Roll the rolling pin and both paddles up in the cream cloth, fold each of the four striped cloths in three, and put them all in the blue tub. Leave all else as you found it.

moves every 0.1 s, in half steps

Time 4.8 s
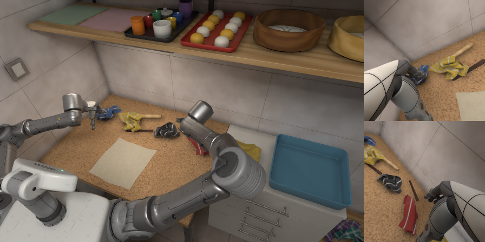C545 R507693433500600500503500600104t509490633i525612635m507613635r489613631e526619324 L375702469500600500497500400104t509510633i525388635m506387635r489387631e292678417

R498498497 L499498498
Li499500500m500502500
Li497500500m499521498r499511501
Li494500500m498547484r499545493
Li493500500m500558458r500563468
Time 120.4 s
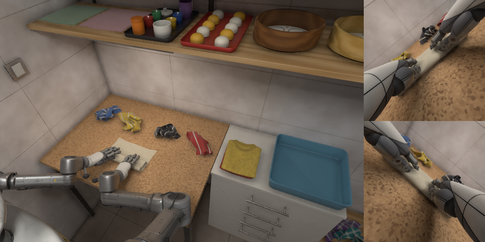C545 R413756413504599517523483596035t532608596i529654606m504666610r481657605e484701340 L382756428511598514442518421035t531392597i529348607m505335610r481344605e281693370

R505496502t497488513i500498503 L501496502t498508509i501501501
R505488502t497488513 L501490502i501500500
R504484500i500501498 L503482501t498509510i499498498
R503482498i500503496 L502478499498500504500i499497497
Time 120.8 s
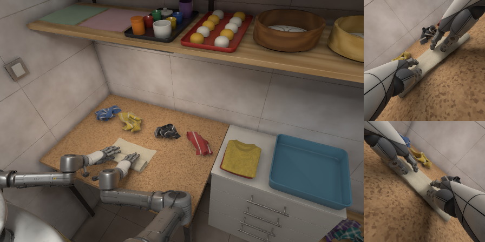C545 R413753414504599516522484596040t530602604i529651609m504666610r481657605e485700341 L382755429510599513442517421039t530397602i530349608m505335610r481344605e281691371

R502482496496500500500 L501476497498500504500t499504504i499497497
R499478494494500501500t500501499 L500476491496500505500t501497497
R496478489492500502500t502507493i500501499e500486509 L498478488494500506500t502494494i500499499
R494480485490500503500t502508492e499486510 L496480484491498508500
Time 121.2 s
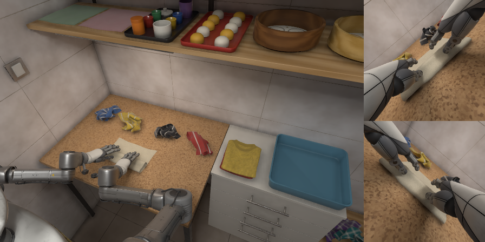C545 R413750413503599512522487597047t528597609i529654605m504666610r481657605e485698342 L381750428508599511441513420044t529400606i529346605m505335610r481344605e280687374

R495484487492500502500t502506494 L493482483491498508500t501496496
R496488489492500502500 L497486486492500507500
L499492489
L499496494
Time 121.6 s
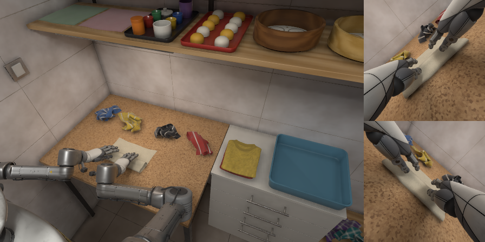C545 R412747411501600506523494597040t530604602i529655604m504666610r481657605e485697343 L380747425503600505441506419039t530395601i529345605m505335610r481344605e280683377

hold
hold
R501498497
R502496499 L503494501
R506490506497500499500 L504488507498500501500
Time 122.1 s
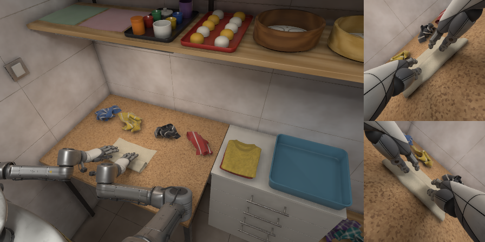C545 R412747411502600506523494597040t530604602i529655604m504666610r481657605e485697343 L380747425503600505441505419039t530395601i529345605m505335610r481344605e280682377

R511482515496498500500 L507480517498502504500
R515472522494496501500 L512474525496504505500
R519468526495496503500 L512468530495504503500
R520466528495496503500 L513464532495504503500
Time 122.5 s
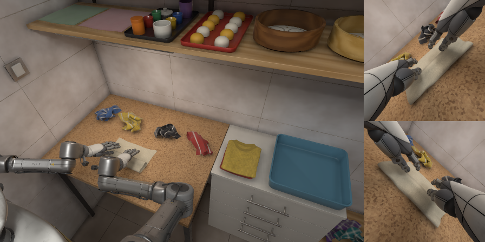C545 R414742415501600502521498598040t530604602i529655604m504666610r481657605e487693345 L382743430501600502439502420039t530395601i529345605m505335610r481344605e282678382

R519466526494496501500 L512464533497504502500
R518464527496496500500e509464520 L512464533495504503500
R516470523496496500500 L510470526497504502500
R513476518 L509476520498504504500
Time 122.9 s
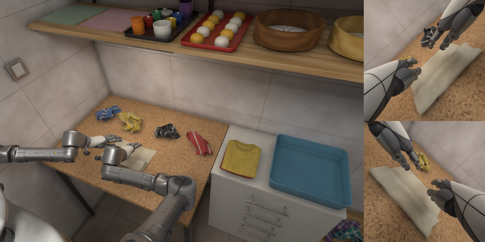C545 R418736421500600498518502598040t530604602i529655604m504666610r481657605e489686348 L384736437499600498437498422039t530395601i529345605m505335610r481344605e286672388

R508486509498498501500 L506484510
R504492502
hold
L501498497
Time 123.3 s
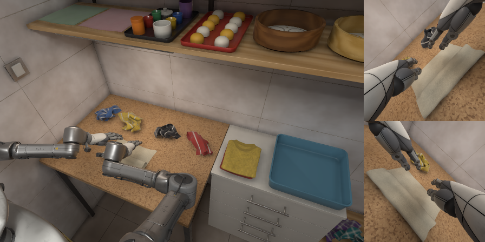C545 R419734423500600497517503599040t530604602i529655604m504666610r481657605e490685349 L384734439497600497436496423039t530395601i529345605m505335610r481344605e287670389

hold
Lt499503503i500501502m500500501
Lt494523520i499510512m500507508r500502503
Lt487558534i497524521m501522517r503511511
Lt482593530i497533524m501536521r505525519
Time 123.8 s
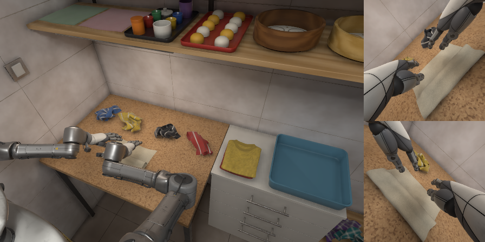C545 R419734423500600497517503599040t530604602i529655604m504666610r481657605e490685349 L385734439498600497436496423046t527407613i528351612m505339615r481345607e287670390

Lt484591513i497531518m501536516r506530519
Lm501526509r504522512
Lt496528495m500517503r503518507
Lr501512504
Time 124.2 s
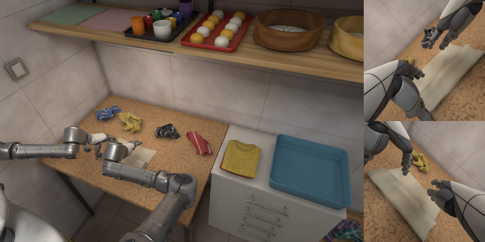C545 R419734423500600497517503599040t530604602i529655604m504666610r481657605e490685349 L385734439498600497436496423104t509507634i525387634m506382635r488379629e287670389

Lm500505500
Rt499498502i500498502m500499500
Rt495478519i499489512m501493507r500497503 Lt500501500
Rt487442534i497478520m501477517r502490510
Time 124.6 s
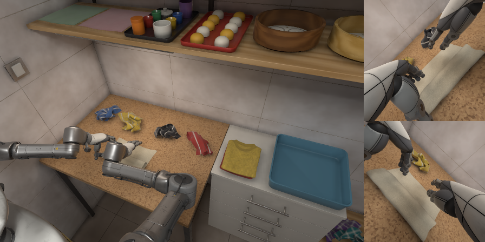C545 R419734423500600497517503599040t530603603i529654606m504665611r481657605e490685349 L385734439498600497436496423104t509510633i525387634m506387635r488386631e287670389

Rt482407530i497469523m502463521r505475519
Rt484409513i497471518m501462515r506470519
Rm501471508r505476513
Rt496471495i499489505m500484503r503482507
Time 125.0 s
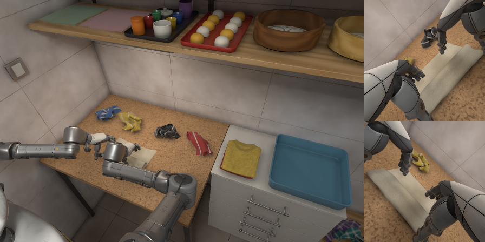C545 R419734423500600497517503599103t510500636i525618633m506620634r487625627e490685349 L385734439498600498436496423104t509510633i525387634m506387635r488387631e287670389

Rr501488504
hold
R502500503 L503500501
R504506511 L508506507
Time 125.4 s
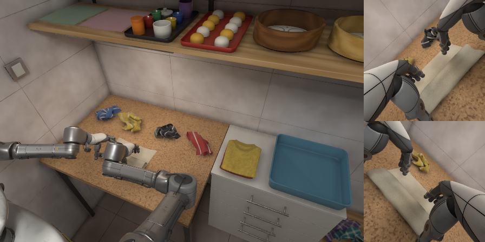C545 R419735423500600497517503599104t509490633i525613635m506613635r489614631e490685349 L385734439498600498436497423104t509510633i525387634m506387635r488387631e287671390

R505512518 L514512513e518508511
R506518522 L516518516e520512511
R506522519 L513522515502500499500e518516508
R503526510 L508526507
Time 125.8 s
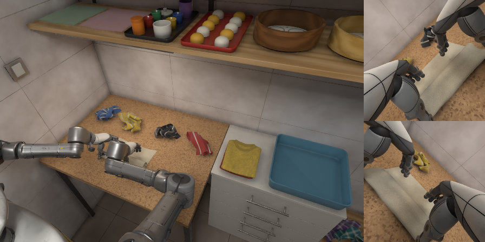C545 R420738428500600497517503599104t509490633i525613635m506613635r488613631e488685350 L387739442498600497436497423104t509510633i525387634m506387635r488387631e290673391

R500530500 L503530501
R499532494 L500534496
R499530494 L499530494
R499524494 L500524491
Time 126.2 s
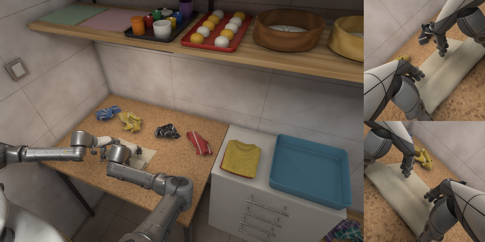C545 R420745428500600497517503599104t509490633i525613635m506613635r488613631e486689348 L388745442498600498436497423104t509510633i525387634m506387635r488387631e291677390

R498514492 L498514492
R499506489 L498506488
R496500484500502500500 L496500484500498500500
R494498481 L494498481
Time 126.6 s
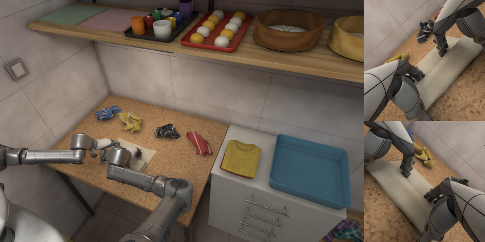C545 R419747426500600497517503598104t509490633i525613635m506613635r488613631e486691347 L387748440498600498437497423104t509510633i525387634m506387635r488387631e291679389

R491498480500502500500 L494498481500498500500
R491500480500502500500e497502499 L493498479500498500500
R492498482e498500501 L494498481500498500500
R495498482500502500500e497502499 L495498482500498500500
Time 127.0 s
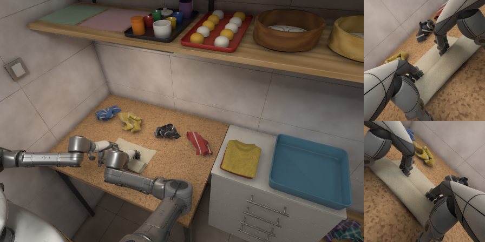C545 R417747422500600497519503598104t509490633i525613635m506613635r488613631e486691347 L385748437498600498438497422104t509510633i525387634m506387635r488387631e289679387

R496498484e497504499 L496498484500498500500
R496498484500502500500e497504499 L494498485500498500500
R496498484500504500500 L494498485500498500500
R496498484i500499500 L494498485500498500500
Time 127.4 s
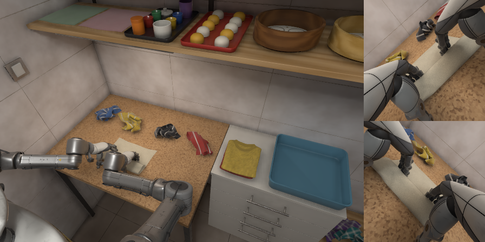C545 R416747419500600497521503598104t509490633i525613635m506613635r488613631e486693346 L384748434499600498439497421104t509510633i525387634m506387635r488387631e287680385

R496498484 L494498485500498500500i500501501
R497498486500502500500 L494498485500498500500
R497498486 L495498487500498500500
R497498486 L496498489i500502501
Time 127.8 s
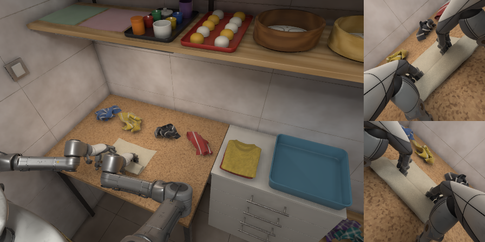C545 R415747417500600497522503597104t509490633i525613634m506613635r488613631e485694345 L383747432499600498440498420104t509510633i525387635m506387635r488387631e285680384

R499498489500502500500 L495498491498498501500
R500500491 L495500491
Ri500498501 L497498495501498502500
L500498496
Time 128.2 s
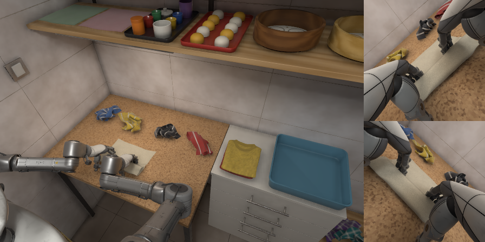C545 R415748416500600497523503597104t509490633i525614634m506613635r488613631e485694345 L382748431499600497441497419104t509510633i525387635m506387635r488387631e285680383

hold
Ri499496501
hold
hold
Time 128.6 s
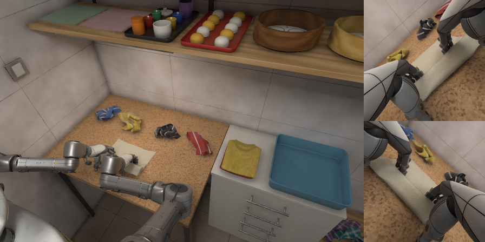C545 R415748416500600497523503597104t509490633i525612635m506613635r488613631e485694345 L382747430498600498441497419104t509510633i525387635m506387635r488387631e285680383

hold
R502496499i500497500 L500496500i499502500
R503492501i500496501 L501494502
R504488502i500496501 L502490503
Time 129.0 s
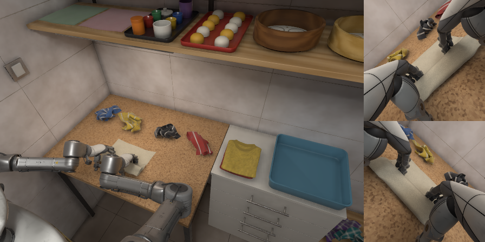C545 R415747416500600497523503597104t509490633i525609635m506613635r488613631e485694345 L382747431498600498441497419104t509510633i524389635m506387635r488387631e285680383

R504484502i500496501 L505484504i500499500
R504478502501500502500i500498501 L504476502
R503472501i500504499 L503470501i501499500
R500460496504502500500i500505499e505482509 L500462496502500496500
